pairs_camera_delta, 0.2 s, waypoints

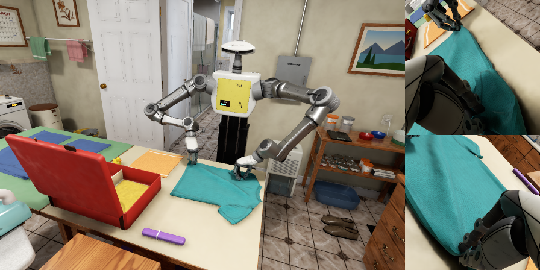R -51 160 1245, -4 93 36, 16 36 -92, 0, tips 16 39 135, 26 51 135, 7 52 137, -11 47 60. L 213 225 1150, -6 91 41, 96 17 -22, 5, tips 16 -37 134, 25 -57 136, 6 -58 136, -11 -58 132. Base. Camera 1497, 4 -92 -40

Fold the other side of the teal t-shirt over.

R: position x=+0 y=+0 z=+0 grip=+1 thumb thumb_x=+3 thumb_y=+22 thumb_z=-8 index index_x=-3 index_y=-9 index_z=-3 middle middle_x=-1 middle_y=-10 middle_z=-6 ring ring_x=+0 ring_y=-1 ring_z=+0 | L: position x=-2 y=-1 z=+1 rotation rx=+0.0 ry=-0.4 rz=+0.1 grip=-5 thumb thumb_x=+1 thumb_y=-8 thumb_z=+1 index index_x=+0 index_y=+6 index_z=-1 middle middle_x=+0 middle_y=+7 middle_z=+0 ring ring_x=+0 ring_y=+6 ring_z=+0 | base forward=+1 left=+0 turn_left=+0.0
